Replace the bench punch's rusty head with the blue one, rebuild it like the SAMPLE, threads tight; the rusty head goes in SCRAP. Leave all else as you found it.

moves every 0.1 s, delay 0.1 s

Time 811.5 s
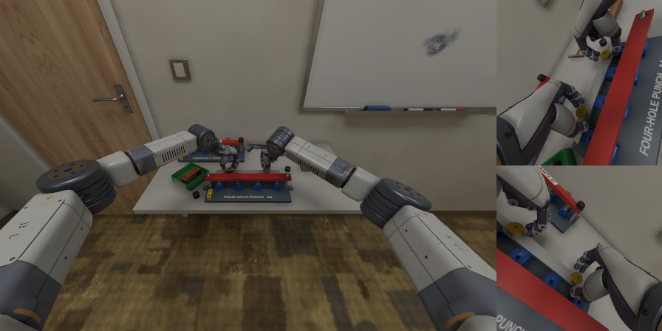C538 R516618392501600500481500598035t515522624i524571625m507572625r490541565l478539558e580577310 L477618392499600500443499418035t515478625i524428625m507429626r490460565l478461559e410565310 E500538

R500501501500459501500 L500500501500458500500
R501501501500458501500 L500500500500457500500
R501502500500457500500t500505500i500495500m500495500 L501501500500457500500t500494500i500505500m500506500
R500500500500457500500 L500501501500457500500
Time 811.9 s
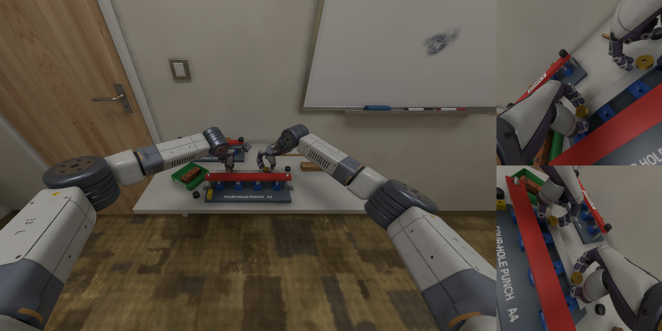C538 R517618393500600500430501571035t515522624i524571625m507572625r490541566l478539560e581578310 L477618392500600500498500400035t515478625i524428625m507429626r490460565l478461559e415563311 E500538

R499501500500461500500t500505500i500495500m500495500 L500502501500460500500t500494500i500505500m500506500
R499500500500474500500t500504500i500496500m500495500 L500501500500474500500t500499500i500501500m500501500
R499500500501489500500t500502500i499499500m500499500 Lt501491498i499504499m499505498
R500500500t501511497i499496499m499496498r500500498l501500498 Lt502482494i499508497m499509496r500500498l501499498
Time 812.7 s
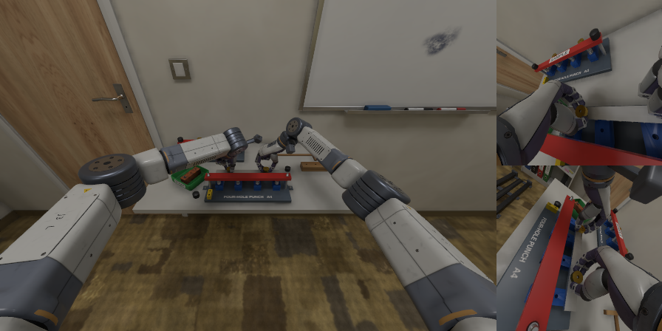C539 R517619392500600500404500527020t515529624i524564625m506563624r490541563l479539558e569575313 L477619392500600500548500412020t515470624i524435625m506436625r490460563l479460557e426564314 E500538

R499500500500544500500t503523492i498490497m500492497r500500497 L500500500500544500500t502478492i498511496m500510496r500500497l500500498
R499500500500546500500t503524492i498489497m500491497r500500497l500500498 L500500500500546500500t502480493i498511497r500500497l500500498
R499499500500545500500t504525491i499488496r500500497l500500498 L500500500500545500500t501482494i498509498m500509497r500499497l500499498e477503492
R499499500500543501500l500500498 L500500500500543500500m500508497l500499498e485499495
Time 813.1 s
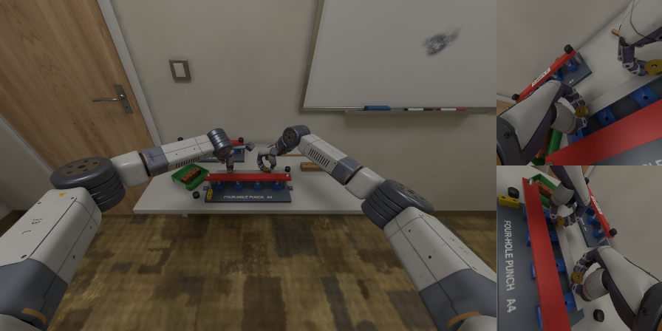C538 R517619392501600500432501574019t514529624i523564625m506563624r490541560l479539555e581578310 L477619392499600500495500400019t515470624i523435625m506437625r490460559l479460554e414564311 E500538

R500500500500542501500m499490496r499501498l500501498 L501500500500541500500l500499498
R499500500500541500500 L500500500500541500500t501483495i499509497r499499499
R499500500500541499500 L500500500499541500500t501484495i499508497m500507497
R500500500500542499500t506524491r500501499l500501499 L500500500499542500500r500499499
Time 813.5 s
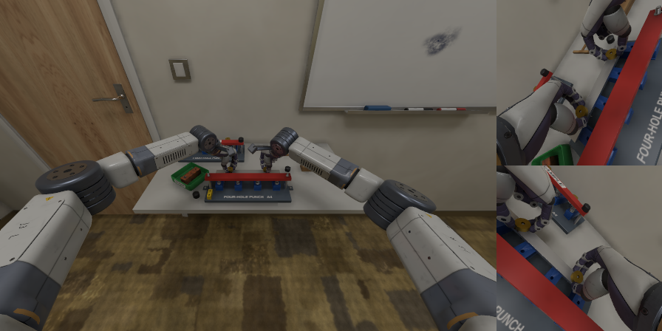C538 R517619392500600500485500599019t513530624i524563625m506564624r490541557l479540552e580578310 L477619392499600500440500420019t515470624i523435625m506437625r490459557l478459552e411566309 E500538

R500500501500544500500 L500500500500543500500r500499499
R500500500499538500500t503515496i498493498m500494498 L501500499500538499500t501490498i500505499m500505499
R500499500499523499500t500503500i500499500m500499500r500499500l500499501 L501500499500523499500t500498500i500501500m500501500r499500500
R500499500499510499500t499498500i500502500m500502500r500499501 L501499499500510500500t500502500i500498500m500498500r500501501
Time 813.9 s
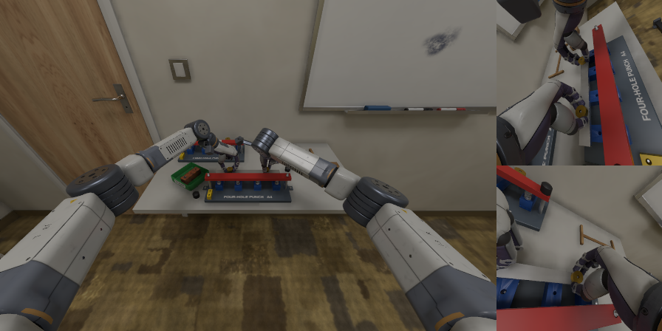C538 R517619392499600501541500591019t514530624i524564625m506563624r490542557l478541551e568578313 L477619392500600500406500465020t515471624i524435625m507436625r490458556l478459551e422570313 E500538

Rt500497500i501504500m500504500 L500499499501503501500t500503500i500496500m500496500
R500499500t501495500i500506500m500506500r500500502l501500501 L500499499t500505500i500493500m500493500r500500502l500501501
R500498500t502494500m500506500l501499502 L500498500t501505499i500495500m500493499r500500502l501502503
R500498500500493500500t501496500m500503500r500501504l501499505 L499498501500492500500t501503500m500496500r500500504l500502505
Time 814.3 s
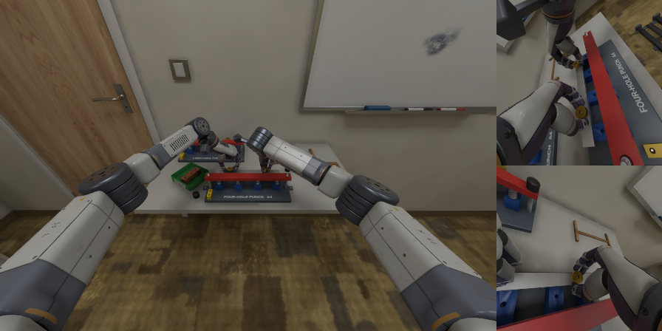C538 R517618393500600500549500587027t513526624i524568625m506568624r490541558l478540552e565578313 L477618392500600500403500474028t514475625i524431625m507432625r490459557l478459552e424569313 E500538

R500499500500477500500m500501500r500500504 L499499501500477500500r500501504l500500504e472497493
R501500499500464500500i500501501m500500501 L499500500500463500500l500500502
R501500499500459500500r500500502l500500502e533501492 L500500499500459500500r500500502l501500502
R501501499500459500500t501500500r500500502l500500502 L501500499500460500500r500500502
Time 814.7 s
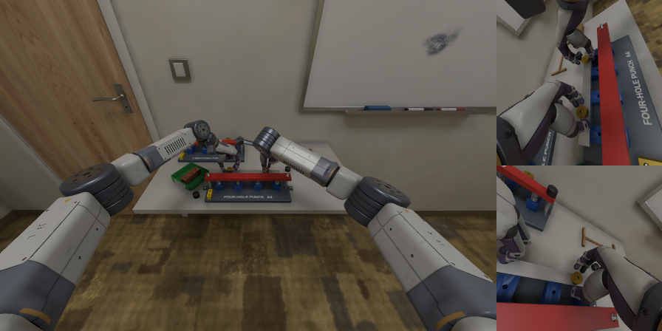C539 R517618392500600500523500597034t514522624i524571625m506571625r490541562l479539557e572578312 L477618392499600500415499448035t515478625i524429625m507428625r490460562l478460556e416568311 E500538

R501501501500459500500r500500502 L501501500500460500500r500500502l500500502e490492497
R501501501500460501500r500500502l500500501 L501501500500459499500r500500502l500500502
R501500501500459501500 L500501500500458499500r500500502
R500500500500458501500r500499501 L500500501500457500500
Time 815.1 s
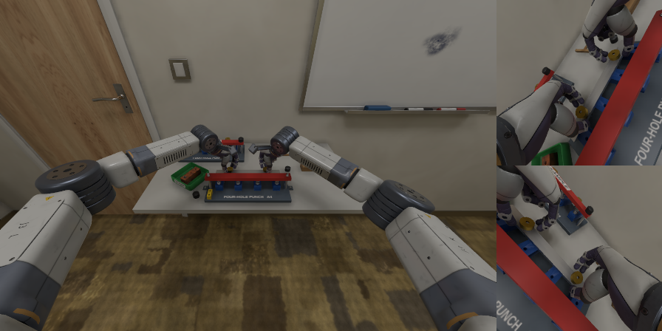C538 R517618392501600500466500594034t515522624i524571626m506571625r490541565l479539559e581578309 L477618392499600500456500410035t515478625i524429625m507428625r490460564l478461559e410564310 E500538

R500501500500458500500 L500500501500457500500r500500501
R500501500500457500500t500504501i499493500m500495500 L501501501500457500500t500494500i500504500m500505500
R500501500500458500500 L500501500500458500500
R500501500500461500500t500505500i500493499m500495500 L500501500500461500500t500494500i500504500m500505500
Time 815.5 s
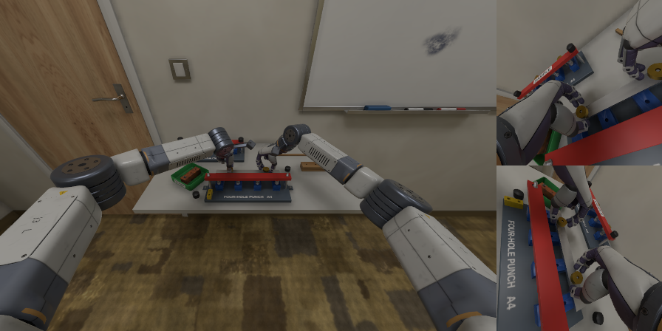C538 R517618392500600499419501559032t515523624i524570626m506570625r490540566l478539559e578578311 L477618392500600500515500401033t515477625i524429625m507429625r490460566l478461559e418563312 E500538

R499500500500475500500t500506500m500496500 L500501500500475501500t500496500i500504500m500505500
Rt500505499i500496499m500498499 Lt500500499i500504501
Rt501515496i499493498m500495497r500500498l501501498 Lt501494498i500501500m500502499
Rt502524491i498488496m500490495r500500497 Lt502483495i499505498m499506497r500500498l500500498
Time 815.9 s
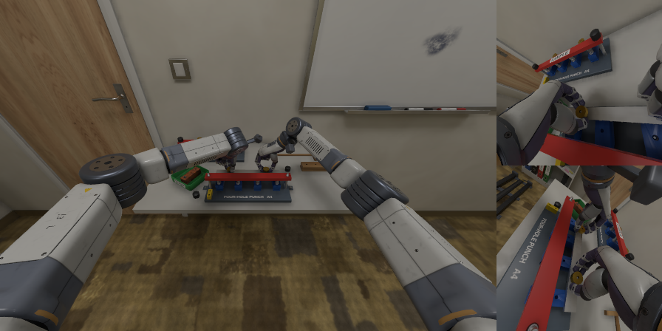C538 R516618392500600499403500526022t515527625i524564625m506565625r490540566l478539559e568575314 L477618392500600500549501413023t515473625i524435625m507435626r490460566l478461559e427564314 E500538

R500500500501504500500t502525491i498487496m500490496r500500497l501500497 L500500500500504500500t503473491i498510496m499511495r500500497l501500497
R500500501501520500500t502525491i497486496m500489496r500500497l500500498 L500500500500520500500t503472490i498511496m499512495r500500497
R500500501500536500500t502526491m500489496r500500497l500500498e535508489 L499500500500536499500i499511496m500513495r500500497l501499497e468498493
R500500500500545500500t502524492r500500497l500500498e533507489 L500500500499545499500t503473490i499512496m500512495r500500497
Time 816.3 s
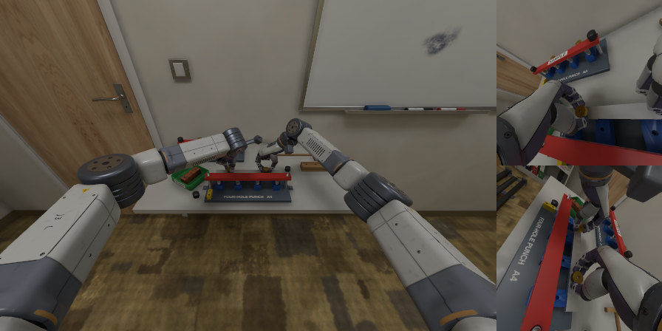C538 R517619392500600500407500536019t515529624i524562625m506563624r490540562l479539556e572577313 L477619392499600500540500408019t515470624i523436625m506436625r490460563l479461557e424564314 E500538

R500500500500546500500t502520493i498489496m500492497r500500497l501501498 L500500501500547500500r500500497l500500498
R500500500500545500500t502515495i499492497m500494498l500501498 L501500501500545500500t502474490r500500497l500500498
R500500500500543500500t502511497i499494498m500496499r500501497l500501498 L501500500500543499500e484499494
R500500500500542501500t502509498m500497499l500500498 L501500500500541499500t501476491i499511497m499510496r500499497l500499498
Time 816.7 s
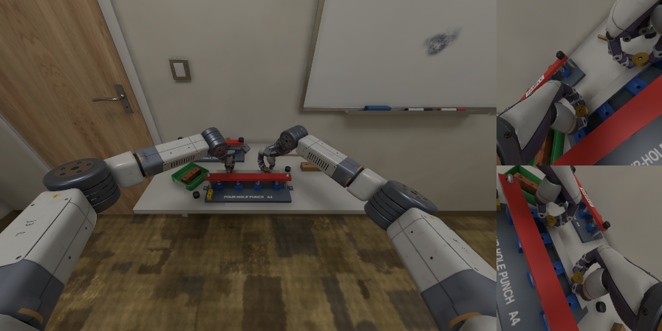C538 R517619392501600500446501584019t514529624i524562625m506564625r490540559l479540554e582578309 L477619392499600500477499403019t516470624i523435625m506437625r490460560l479460554e412565310 E500538

R500500500500541500500t502511497m500495498l500501498 L501500500500541500500l500499498
R500500500500541500500t503512497i498493498r499501499 L501500500500541500500t501477492i499510497m500510496
R500500500500542500500i498492498 L501500500500542500500t501478492m500509496r499499499l500499499
R501501500499544500500t503514497m499494498r499502499 L501500500500543500500t501479493i498509497
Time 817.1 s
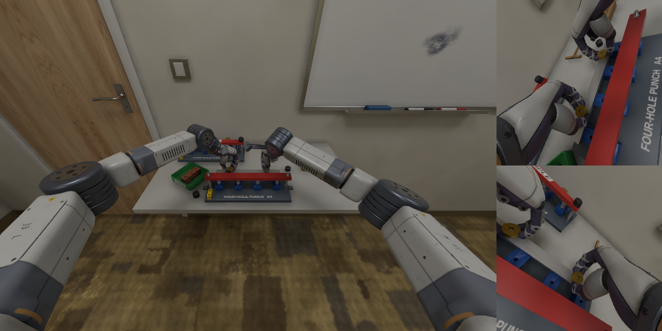C539 R517618392500600500501500600020t514529624i524563625m506565625r490541557l478541551e577578311 L477618392499600500428499431019t515470624i524436625m506437625r490459557l478459552e412567310 E500538

R501500500499537500500t501508498i499495499m500496499r500501500 L501500499500537500500t500488497i499505499m500505498r500499500
R500500499499521499500t500501500i500499500m501500500r500499500 L501500499500522499500t500499500i500501500m500501500r501501500l500501500
R500500499500508499500t499498500i500502500m501502500 L501499499500509500500t500502500i501498500m500498500
R500500499500503500500t500496500i500504500m500504500r500499500 L501499499t500503500i500496500m500496500
